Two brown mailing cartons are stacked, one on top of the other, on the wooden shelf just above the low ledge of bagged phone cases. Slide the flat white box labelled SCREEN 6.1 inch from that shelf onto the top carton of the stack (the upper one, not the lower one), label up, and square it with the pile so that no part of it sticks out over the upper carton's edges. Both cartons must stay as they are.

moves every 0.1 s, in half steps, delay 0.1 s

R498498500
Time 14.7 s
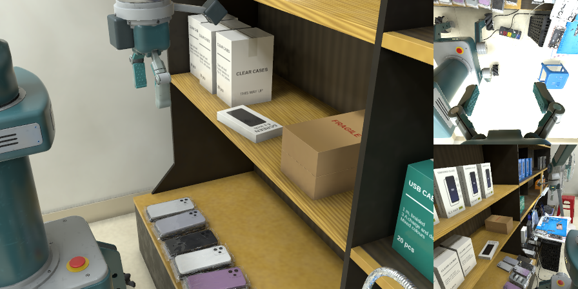C527 R478555394499600500547500412070

R503502508
R509508519502502498500
R519520538505502493500
R531534560507504491500
R535544576509506491500
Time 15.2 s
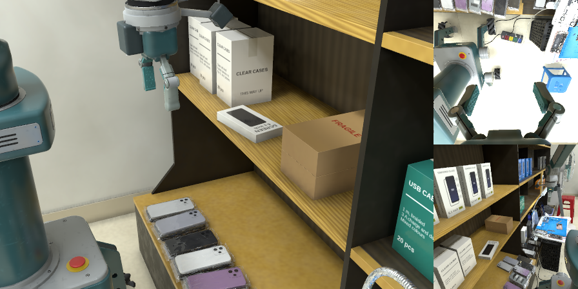C527 R481559399502600502546501411070

R536546584509508491500
R532546586509508491500
R531546589509510491500
R527546589509512491500
R525546589507512491500
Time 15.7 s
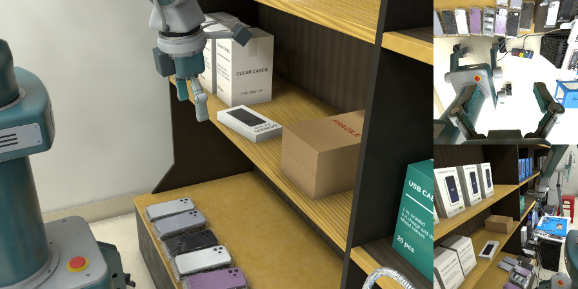C527 R490572422510599509539504408070

R525546589505514491500
R527546589505516491500
R529544589505516489500
R531544589502518488500
R533542588500520486500
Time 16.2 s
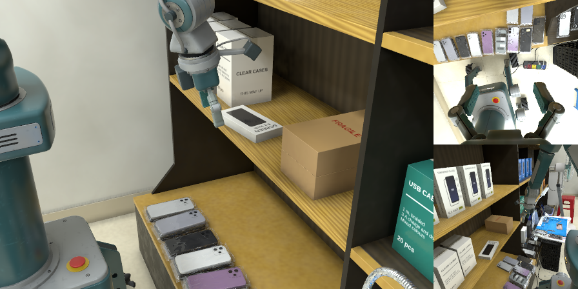C527 R498585446520597510526505404070

R537540590498520484500
R541536589497520482500
R543532589497520482500
R545528591497522480500
R545526593497522478496
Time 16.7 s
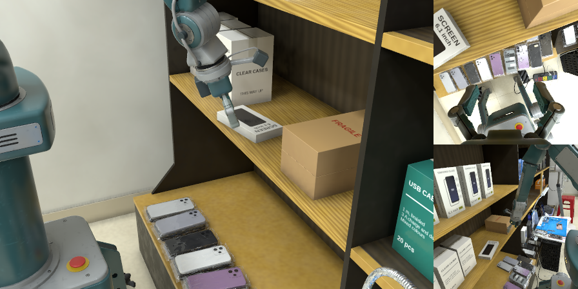C527 R507597470535594503508500400070

R543524593497520476500
R540522595497520476500
R534520596499520476500
R526520595501520476500
R516518587501518478500
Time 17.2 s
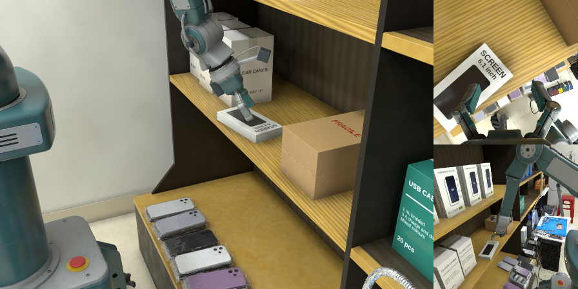C527 R518604495553584491488497401066

R508514574501514482500
R503508552500510488500
R501504532501506492500
R500500516
hold
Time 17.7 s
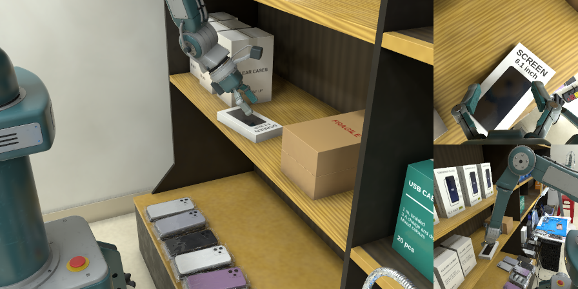C527 R519608510562577485478499402066

R500496498500500498500
hold
hold
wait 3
R499494496
hold
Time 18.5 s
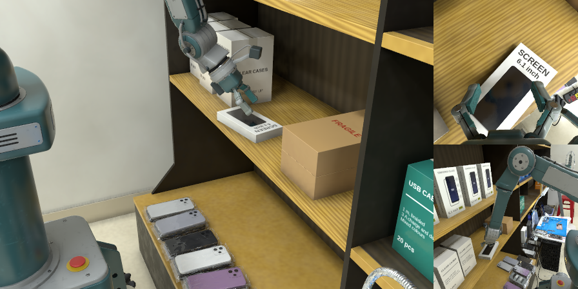C527 R519608510563576485478500402066

hold
hold
R500508498
R500526498502500502500
R499534496
R499530496
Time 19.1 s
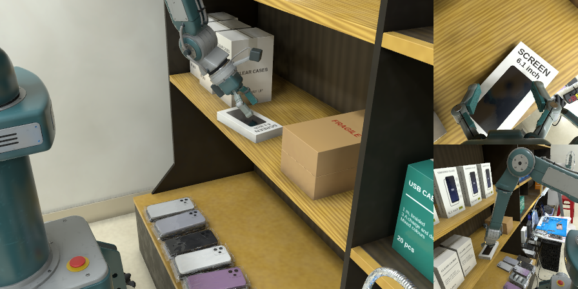C527 R519611510563577486478500402066

R500518498
R500510498
R500508498
R500504498
R499502496502498500500
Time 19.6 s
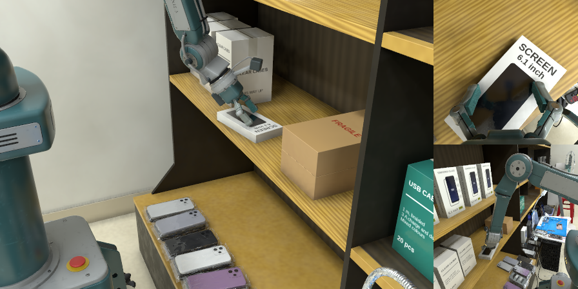C527 R519615510563577485478500403068

R499502494502496500500
R503502492502492500500
R506502487500486500500
R507502481500478500500
R507502477500472500500
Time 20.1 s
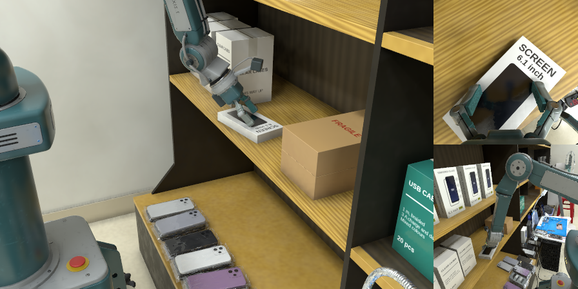C527 R520615509564576489484500401067

R509502477500470502500
R509502475500470502500
R509502475500468500500
R506502473500468500500
R506502473500468500500
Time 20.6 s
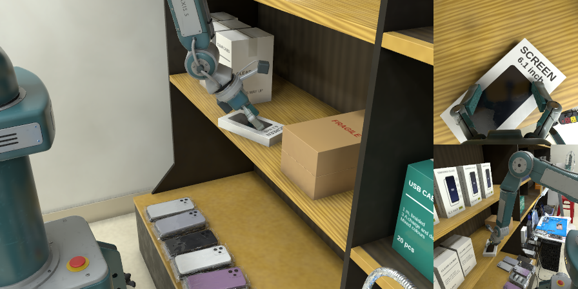C527 R523615504564577507511500401067

R504502473498468500500
R504502473498468500500
R504502473500468500500
R502502471500468500500
R500502472498468500500
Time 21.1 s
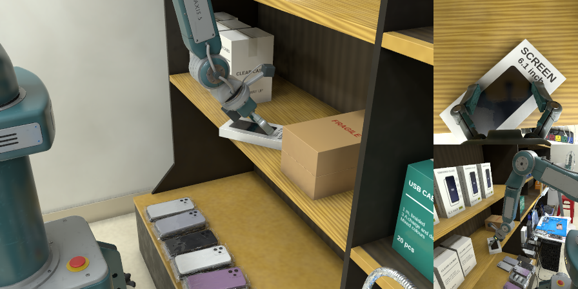C527 R525615497559576526539500408067

R500502472498468500500
R500502472498470500500
R500502470498470500500
R500502470498468500500
R498502470498468500500
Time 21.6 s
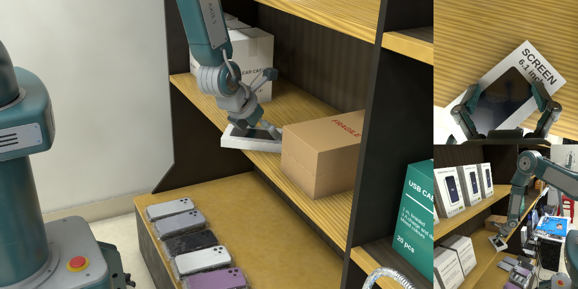C527 R525615491549577541564501423067

R496502472498468500500
R496502474498470498500
R497502476500476498500
R497502482500482500500
R496502488498488500500
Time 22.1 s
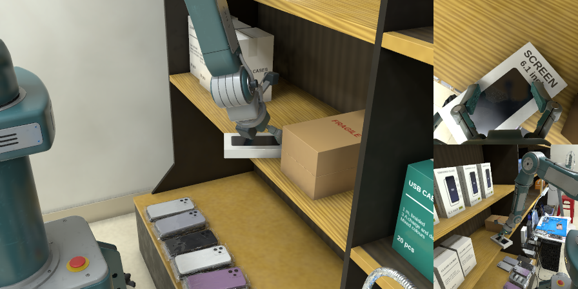C527 R524615484536576553582501443067

R497502494498494498500
hold
R500502498
hold
R498496500500500500500
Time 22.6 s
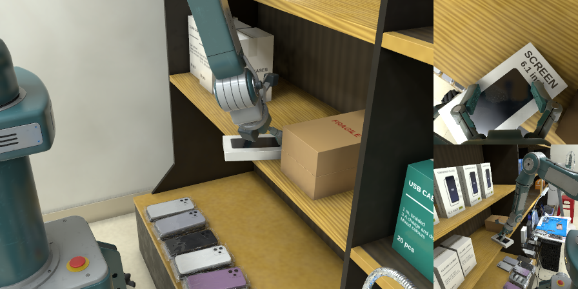C527 R524615482533577555585501447067

R496492499497500496500
R490486497493500491500
R482478499488500484500
R474476500483500476482
R469478498480502471500
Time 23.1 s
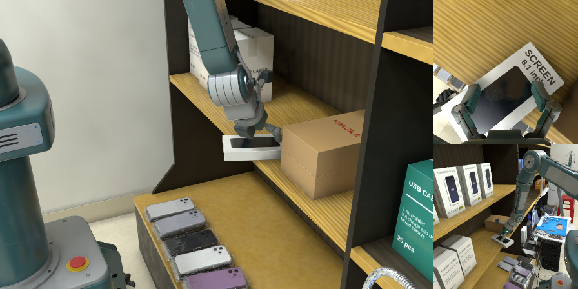C527 R522612482538577551585493448066

R464480499479502469500
R459484498480502471500
R459488498478502471500
R457492496477502469500
R457494496479502469500
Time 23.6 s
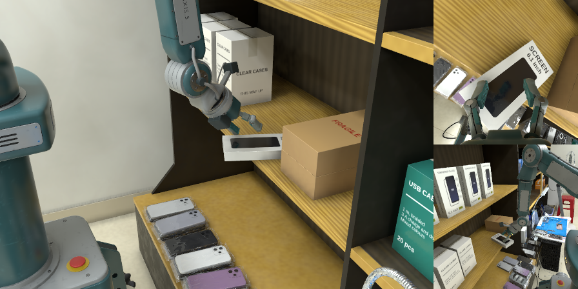C527 R513608482559572536578461451048

R459498496480502471500
R461502497478502471500
R461504497477502469500
R463508497479502469500
R469510496480504471500
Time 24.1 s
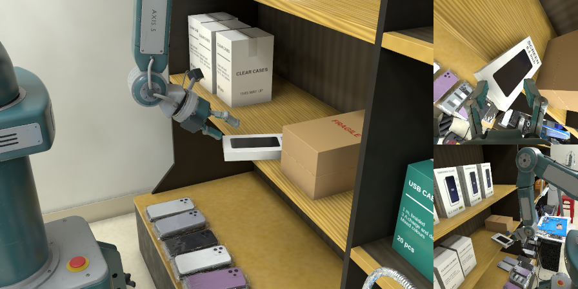C527 R502608481578558522562432461048

R473512498480504471500
R476514499479502469500
R480516499479502469500
R486516498480502471500
R492516499480502471500
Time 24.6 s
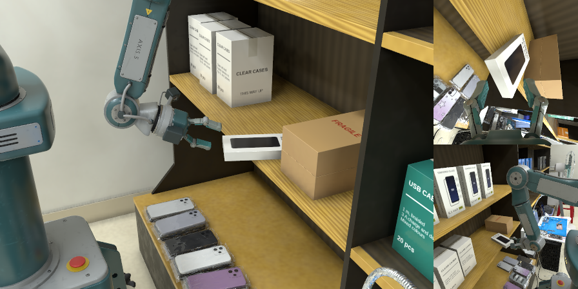C527 R495612480592537511538411475048

R496516499479502469500
R500516498479502469500
R502514498480502471500
R506512499480502473500
R510510501485502478500
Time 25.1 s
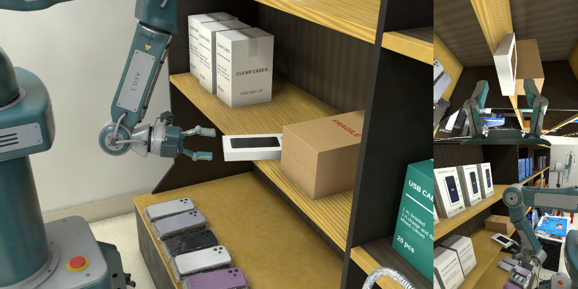C527 R494617480599511505512401493048

R512506498492502487500
R508502499497500494500
R504500497
hold
R500498498500500500500
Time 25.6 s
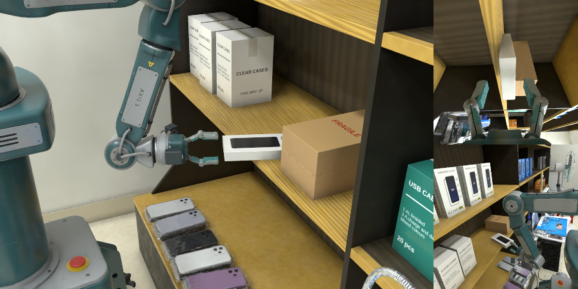C527 R496619480600500504500400501048

hold
R504494497
R511490494502498500500
R522490495
R530494496502498500492
R528496500
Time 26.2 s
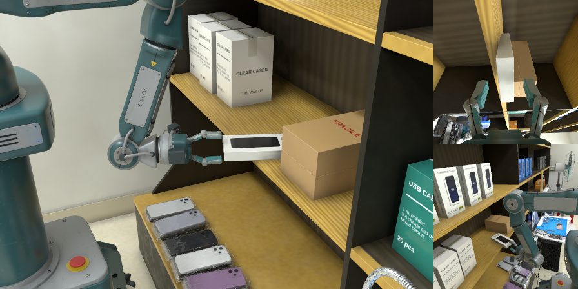C527 R499618479600500504500400500048

R518496499500500500500
R510496499
hold
hold
R498498500500500500479
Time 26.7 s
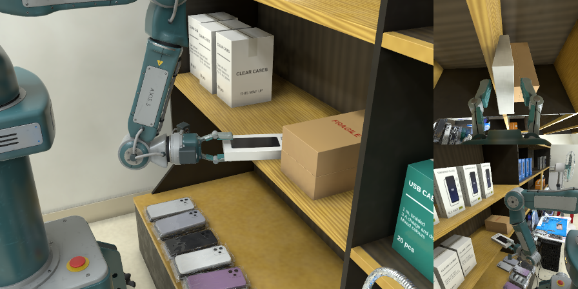C527 R504618479600500505500400500040

hold
hold
hold
hold
hold
R498488498500500500496
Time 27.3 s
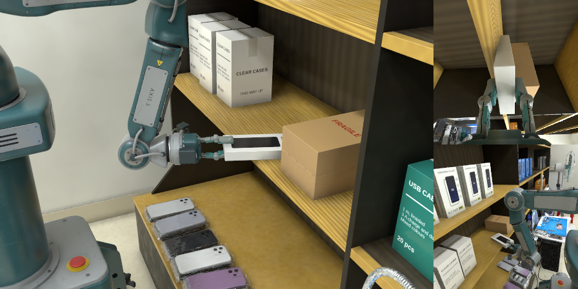C527 R504618480600500505500400500022

R498476498
R500456498
R501438496
R507420489500494498500
R512412482500488498500
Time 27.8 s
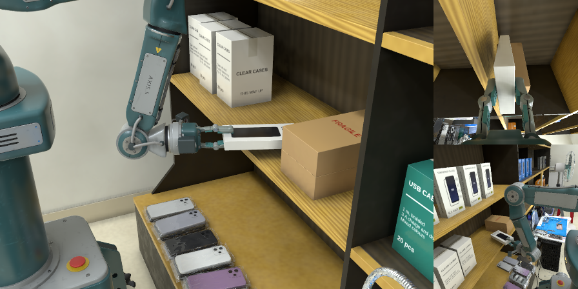C527 R504610479600500505500400500021

R524414466500482498500
R534424453500480498500
R544440437500482498500
R551458430500482500500
R554474424500484500500
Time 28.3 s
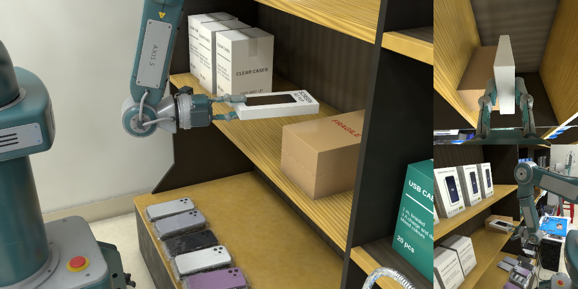C527 R511590470598500519500400500021

R556484421500484500500
R554492424500484500500
R552500428500486500500
R544504439500488500500
R533508451500490500500
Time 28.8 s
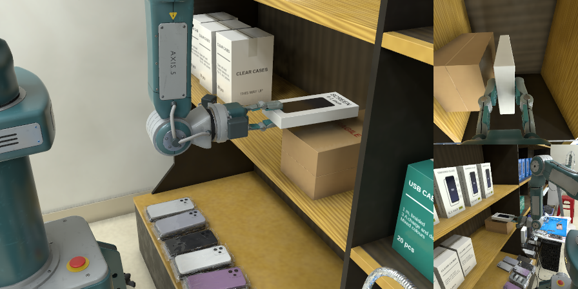C527 R526587450594500534500400500021

R522506467500494500500
R511504480500496500500
R505500491
hold
R498496502500500498500
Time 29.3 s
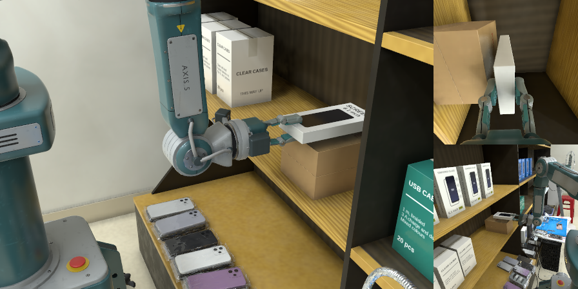C527 R532589442592500540500400500021

hold
R496496503
R495500507
R494504513
R492508515
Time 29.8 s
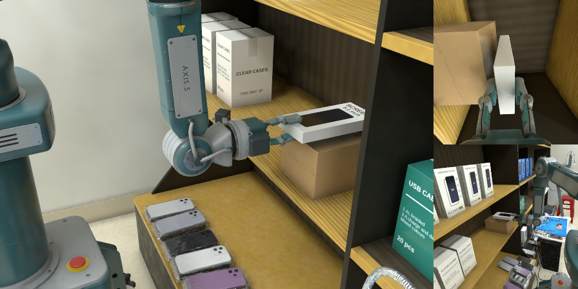C527 R532590442592500540500400500021

R493510511
R495510505
R496508503
R498504500
R498500500500502500515
